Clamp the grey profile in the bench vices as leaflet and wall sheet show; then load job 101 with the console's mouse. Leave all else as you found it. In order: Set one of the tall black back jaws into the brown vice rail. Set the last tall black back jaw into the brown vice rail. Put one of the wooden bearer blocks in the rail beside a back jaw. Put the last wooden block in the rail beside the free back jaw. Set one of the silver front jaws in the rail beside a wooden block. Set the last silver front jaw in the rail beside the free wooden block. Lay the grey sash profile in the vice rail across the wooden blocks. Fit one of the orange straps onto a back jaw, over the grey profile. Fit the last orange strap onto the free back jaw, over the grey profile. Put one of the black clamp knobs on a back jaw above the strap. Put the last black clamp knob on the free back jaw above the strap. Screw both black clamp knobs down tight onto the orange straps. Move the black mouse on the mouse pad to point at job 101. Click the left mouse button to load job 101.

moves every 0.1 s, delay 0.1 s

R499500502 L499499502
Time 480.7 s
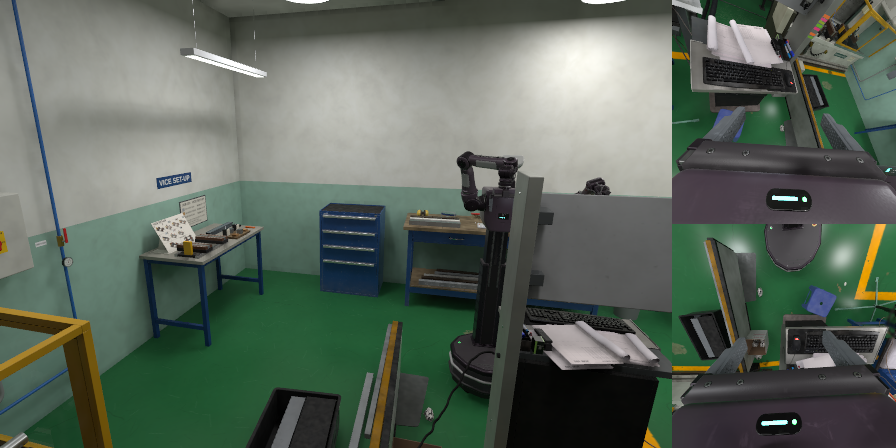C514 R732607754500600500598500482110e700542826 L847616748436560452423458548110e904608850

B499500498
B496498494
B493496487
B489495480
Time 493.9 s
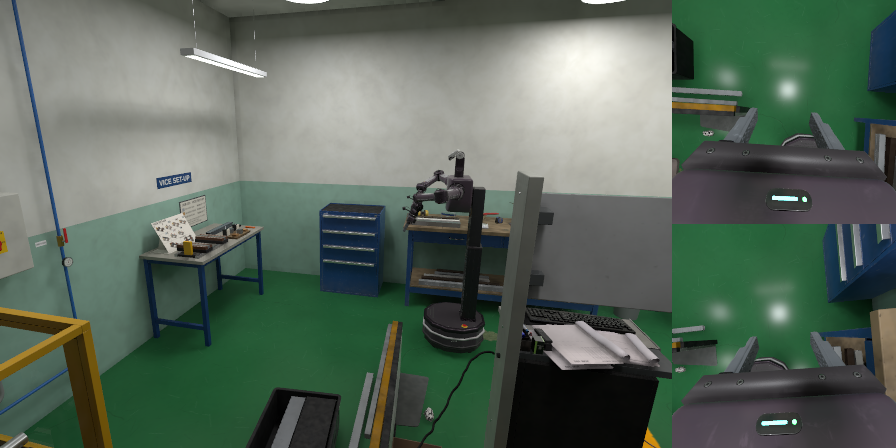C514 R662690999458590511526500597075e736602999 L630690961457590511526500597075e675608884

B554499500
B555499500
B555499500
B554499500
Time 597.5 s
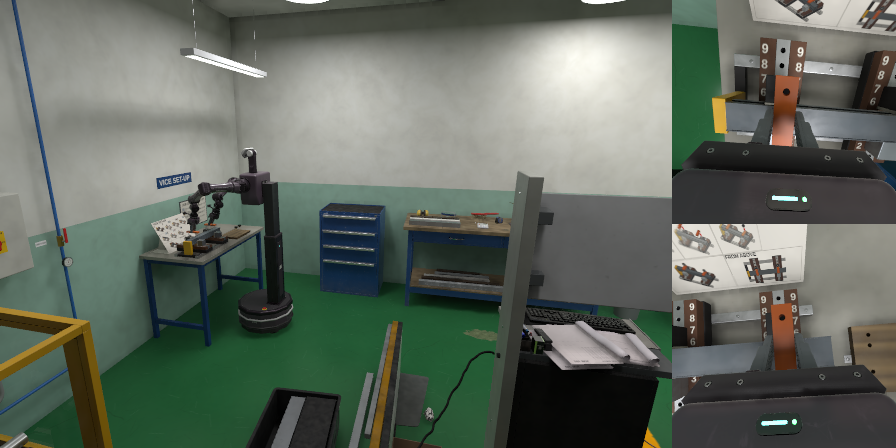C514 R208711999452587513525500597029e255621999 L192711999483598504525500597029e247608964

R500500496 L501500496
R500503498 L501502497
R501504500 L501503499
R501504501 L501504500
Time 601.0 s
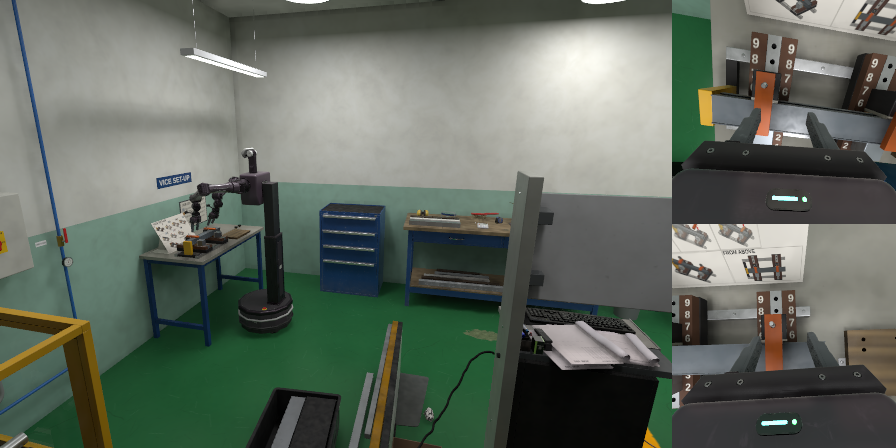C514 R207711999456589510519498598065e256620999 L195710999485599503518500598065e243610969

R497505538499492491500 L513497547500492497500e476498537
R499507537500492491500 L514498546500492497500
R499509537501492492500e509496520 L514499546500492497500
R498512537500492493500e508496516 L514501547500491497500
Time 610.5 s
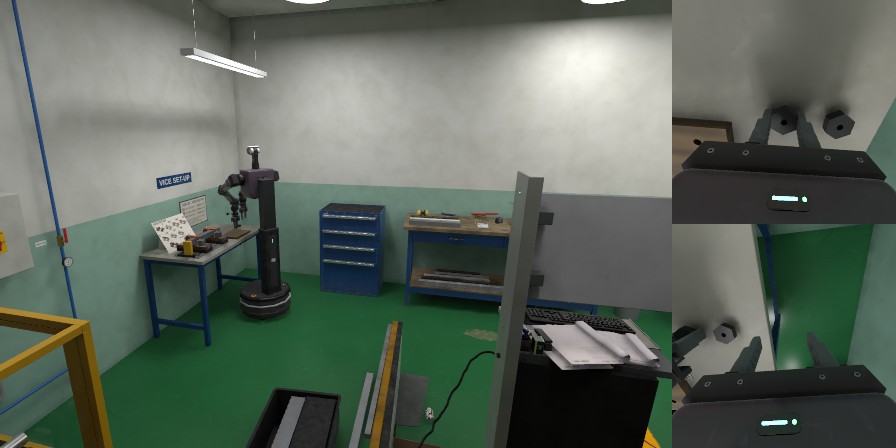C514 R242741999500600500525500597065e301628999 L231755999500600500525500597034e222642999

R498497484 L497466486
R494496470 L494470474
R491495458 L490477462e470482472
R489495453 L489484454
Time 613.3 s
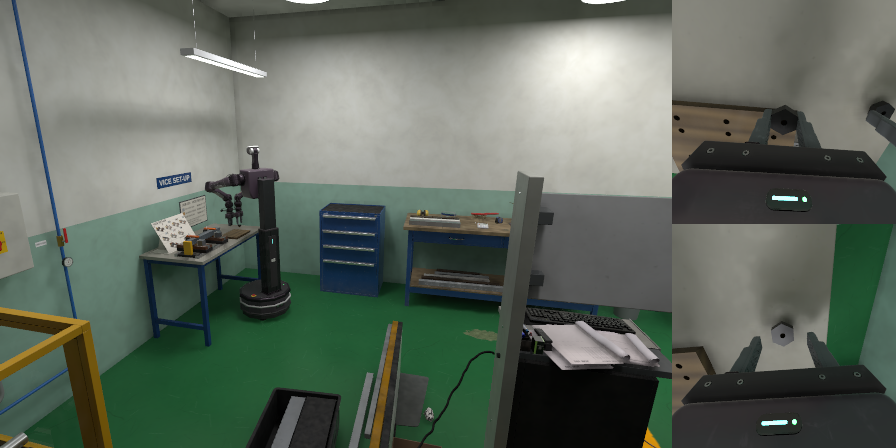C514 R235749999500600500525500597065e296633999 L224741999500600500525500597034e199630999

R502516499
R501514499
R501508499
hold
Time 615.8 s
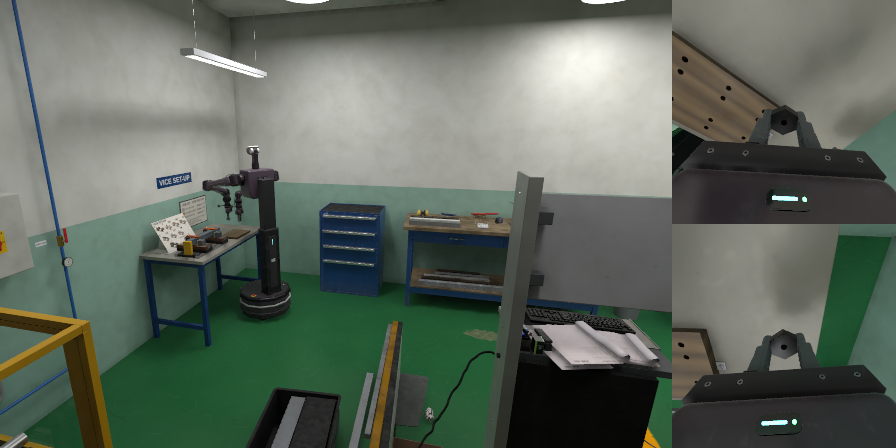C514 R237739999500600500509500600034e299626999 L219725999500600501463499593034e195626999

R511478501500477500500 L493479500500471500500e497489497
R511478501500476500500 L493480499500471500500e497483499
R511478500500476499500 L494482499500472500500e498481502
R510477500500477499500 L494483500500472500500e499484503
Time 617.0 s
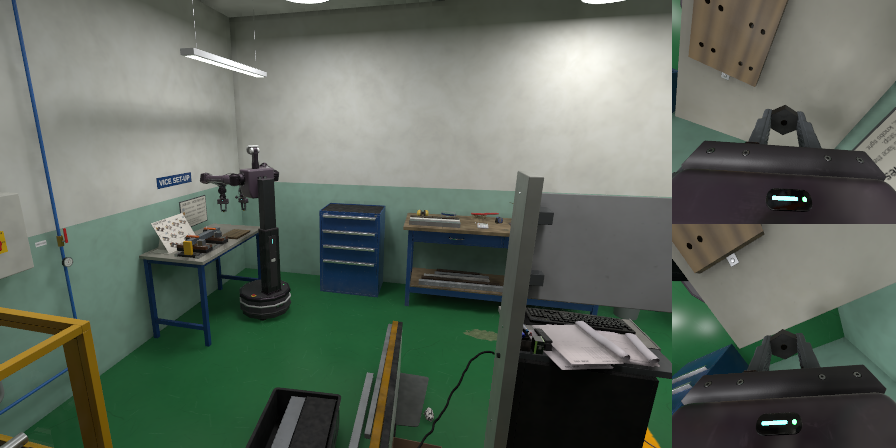C514 R250709999500600501414499552034e310596999 L208704999500600500401500483034e193607999

R510479501500479500500 L494492500500471500500e501495502
R509483500500482499500 L494493500500473500500e501493502
R505490500500490499500 L496495500500484500500e501496503
L499499499500495500500e501498503
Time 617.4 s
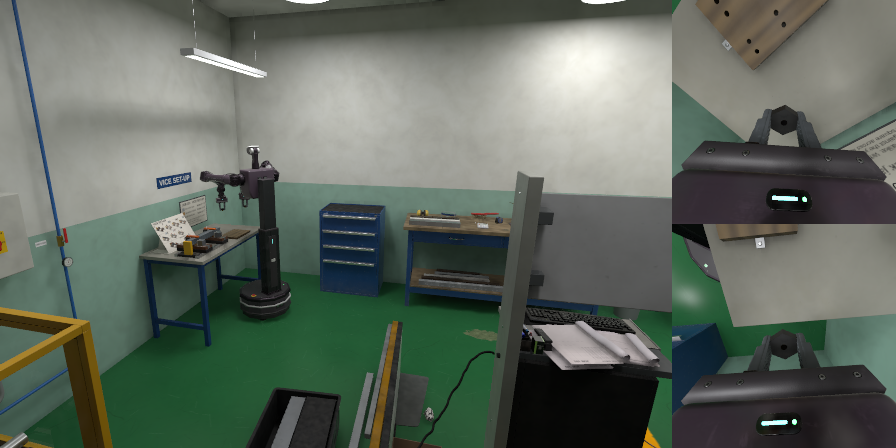C514 R254701999500600500402500521034e316590999 L205700999500600500418500443034e193604999

R501499499500500500500 L501500499e500500501
R501500499
hold
hold
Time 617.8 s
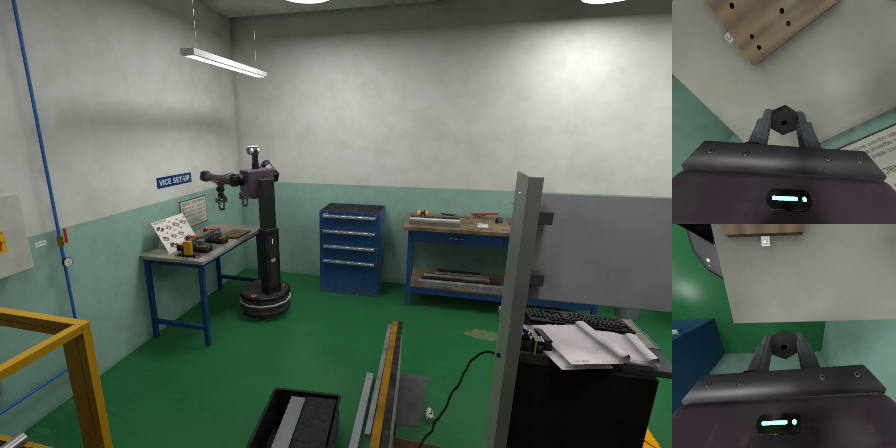C514 R254700999500600500402500519034e316589999 L205700999500600500420500439034e193604999

R501499499
B499502501
B497507506
B494515512
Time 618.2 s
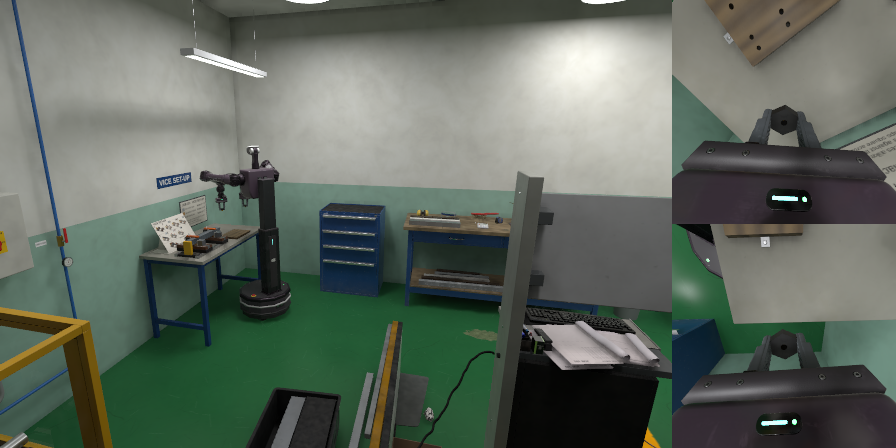C514 R254701999500600500402500519034e315589999 L205700999500600500420500439034e193604999

B490524518
B486531524
B483538529
B480543534
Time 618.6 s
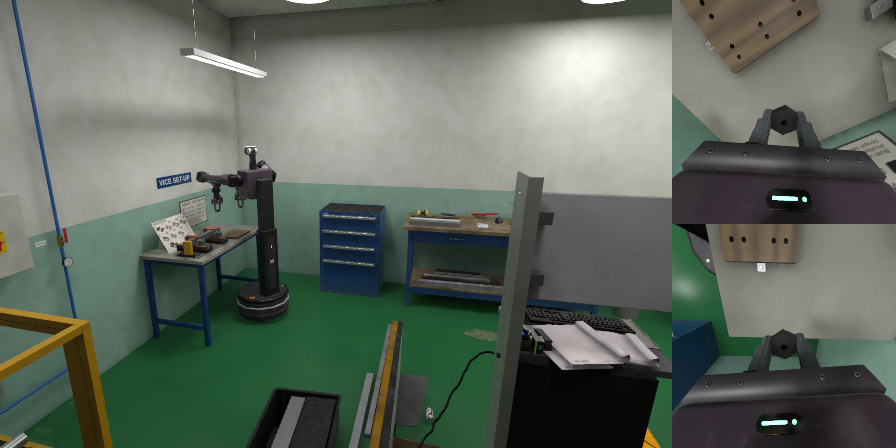C514 R243700999500600500401500512034e305589999 L197700999500600500424500435034e190604999

B478548538
B476552541
B474556543
B473558546
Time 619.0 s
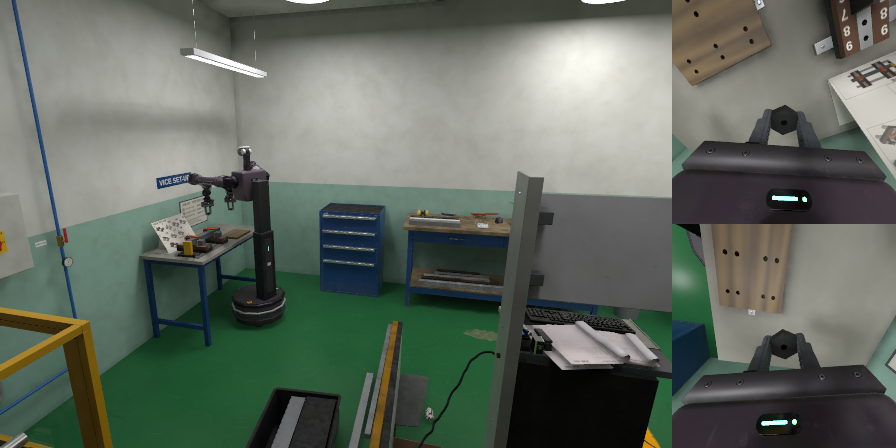C514 R225700999500600500400500500034e286589999 L185700999500600500433500426034e187604999

B472559547
B472559547
B473558546
B474555544
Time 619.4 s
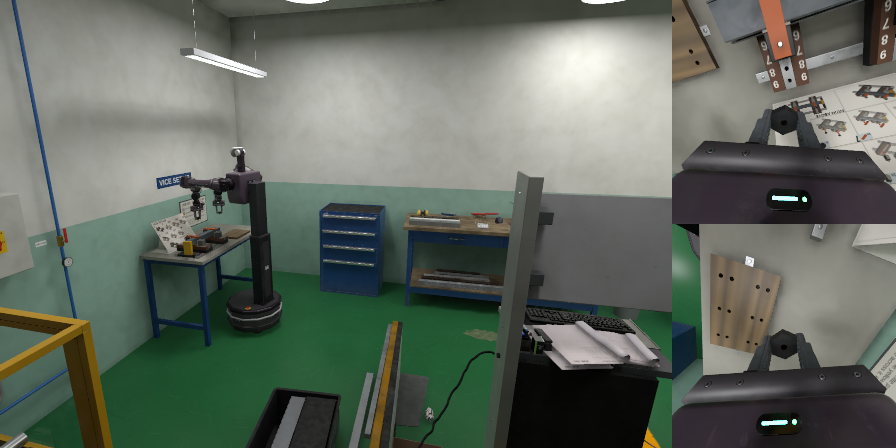C514 R207700999500600500401500484034e261589999 L177700999500600500446500416034e190604999

B475553541
B477549538
B480544535
B483538530
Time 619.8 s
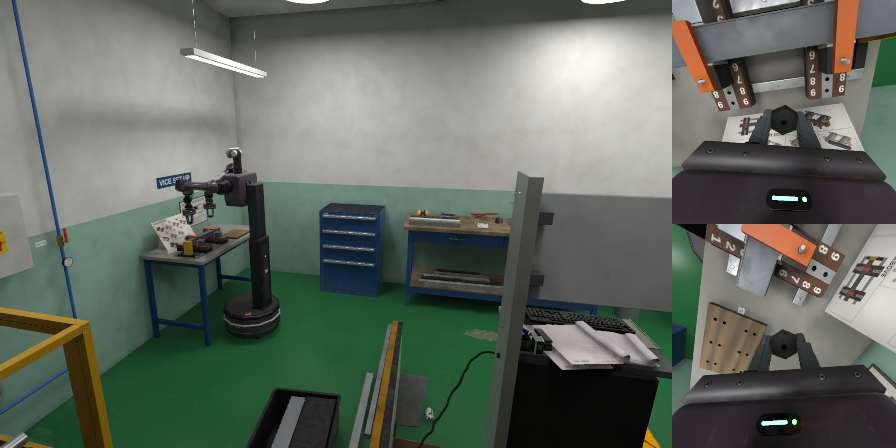C514 R200700999500600500404500472034e248589999 L177700999500600500457500410034e198604974

B486531524
L501499503 B490524519
B493516513
B496508507
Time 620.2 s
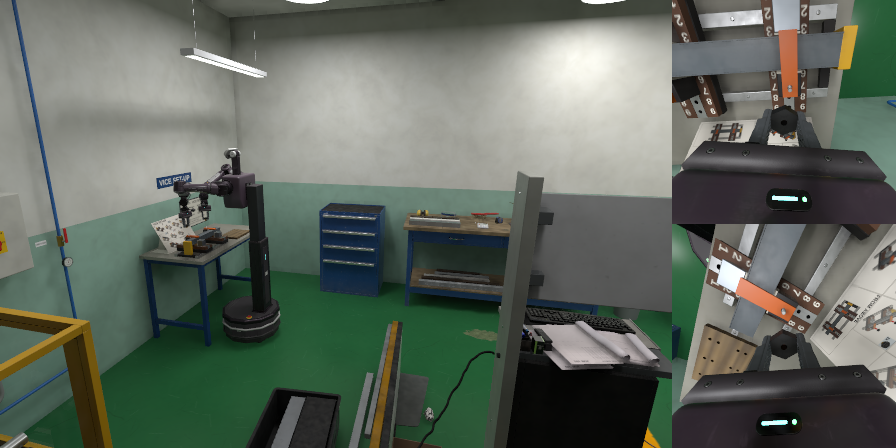C514 R198700999500600501406500467034e244590999 L179700999500600501462500408034e202604958

hold
hold
hold
hold
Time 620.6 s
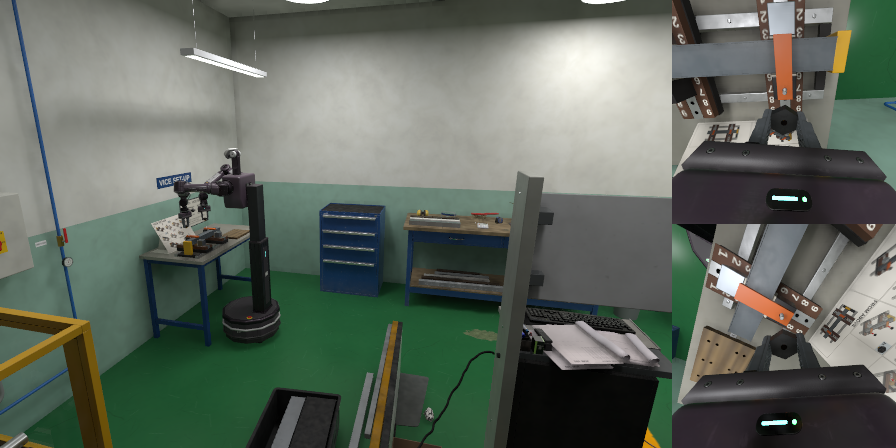C514 R197701999500600500406500466034e243590999 L179700999500600500462500407034e204604955

hold
hold
hold
hold
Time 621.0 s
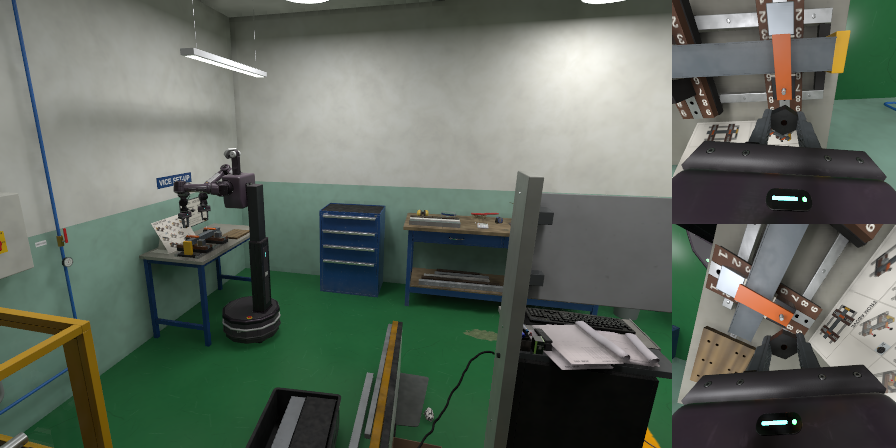C514 R197700999500600500406500466034e243589999 L179700999500600500463500407034e204604954

hold
R501504501 L501503501
R502507501 L501507501
R502509501 L501509500
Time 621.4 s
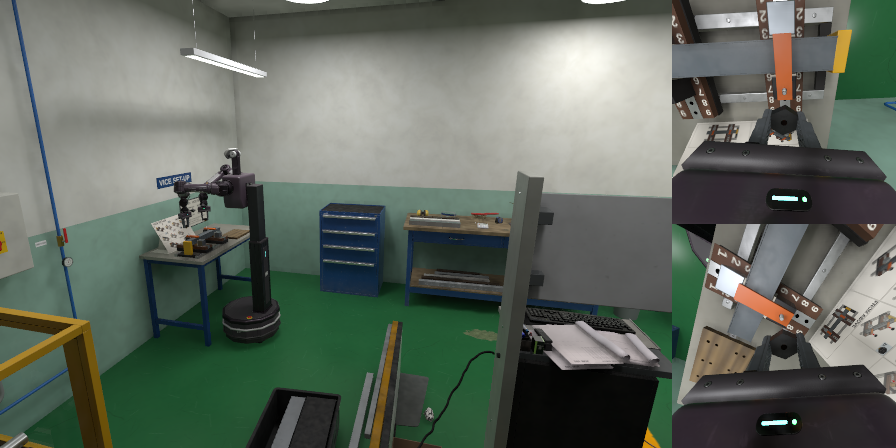C514 R198702999500600500406500466034e243590999 L179702999500600500462500407034e204604954

R501509501 L501509500
R501509502 L500509501
R501508502 L500509501
R502508502 L501508501500501500500
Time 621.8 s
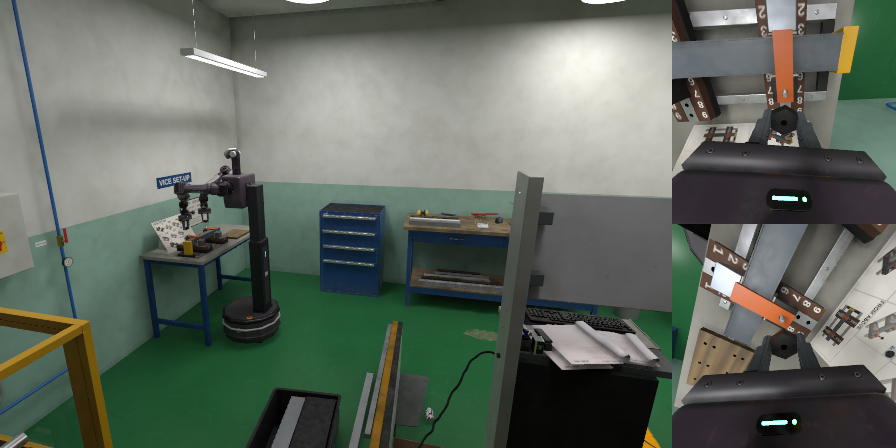C514 R198706999500600500406500466034e242592999 L178706999500600500462500407034e203606956

R502508501 L501507501
R501505500 L501504500
R501501500 L502501500
hold
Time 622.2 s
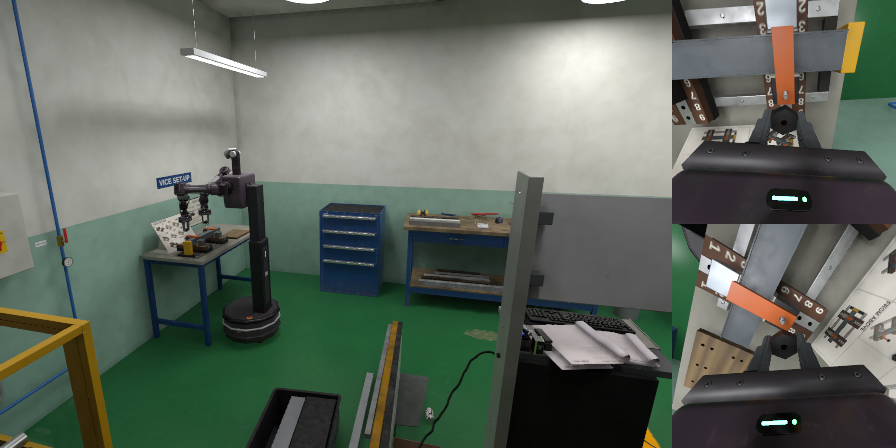C514 R198709999500600500406500466034e241595999 L178709999500600500462500408034e203608957

hold
R501499500499501500500
hold
hold
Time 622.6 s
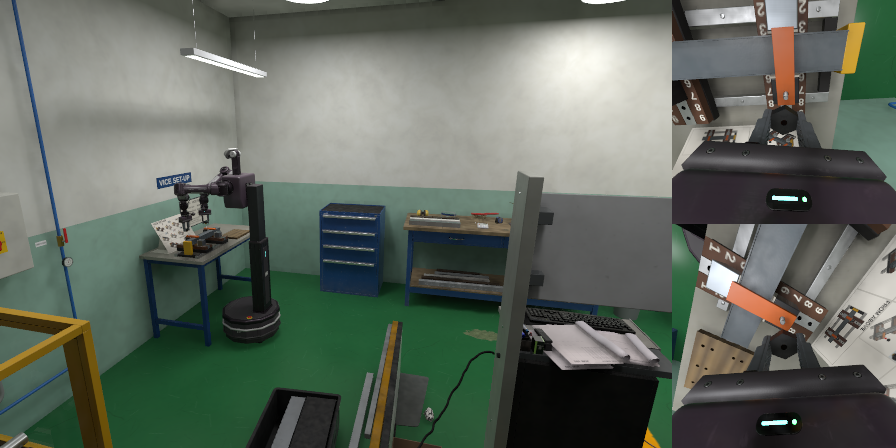C514 R198709999500600499406500467034e242595999 L179709999500600500462500408034e203608956

hold
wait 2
R502500498 L503500499
R503501496 L505501498
R503501495 L506502497
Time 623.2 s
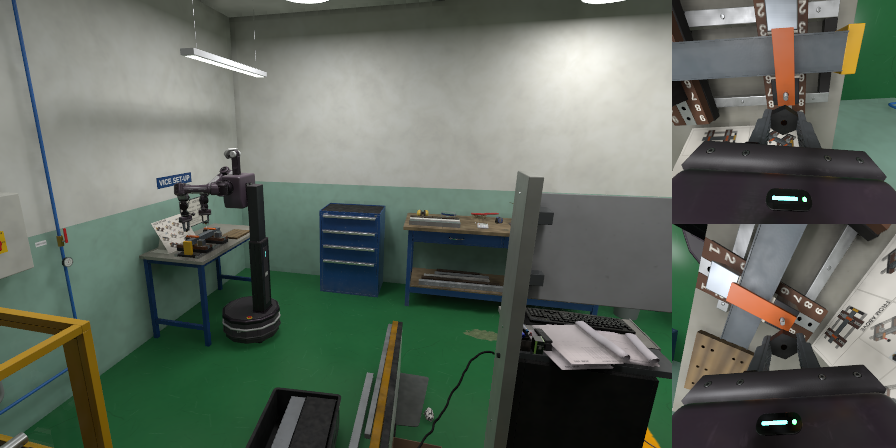C514 R198709999500600499406500467034e242595999 L179709999500600500462500408034e203608956

R503501495 L506502497
R503501495 L506501498
R503502495 L506501498
R503502496 L505501498
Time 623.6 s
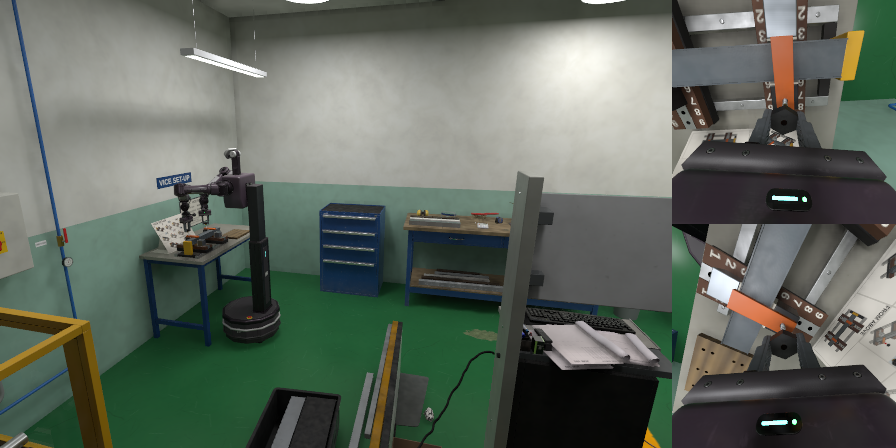C514 R199710999500600499406500467034e241595999 L181710999500600500462500408034e203609955

R503502496 L505502498
R503503496 L505503498
R503503496 L505503498
R502504498 L503503499
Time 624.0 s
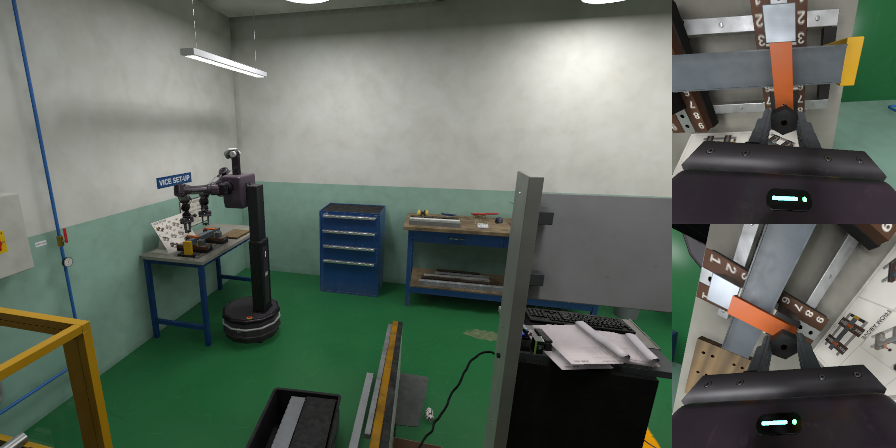C514 R199712999500600499406500467034e240596999 L183712999500600500462500408034e204610954

R501504500 L502504500
R501505501 L501505500
R501499501 L501497500
hold
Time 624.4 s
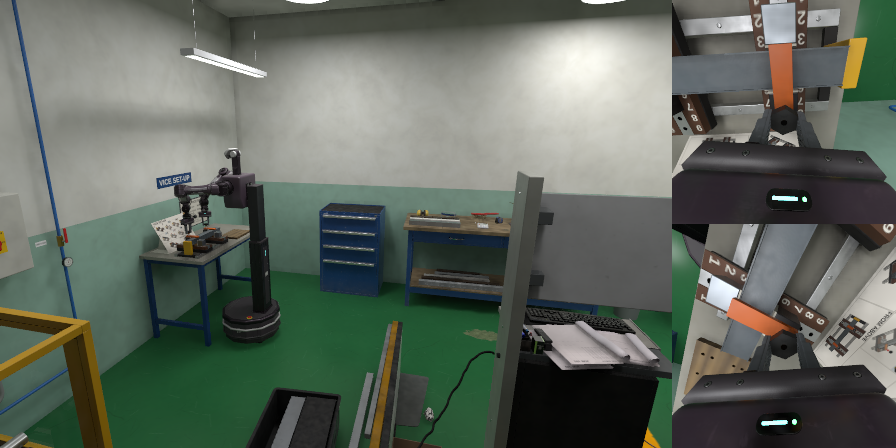C514 R200712999500600499406500467034e239597999 L183713999500600500462500408034e204611954

hold
hold
hold
hold
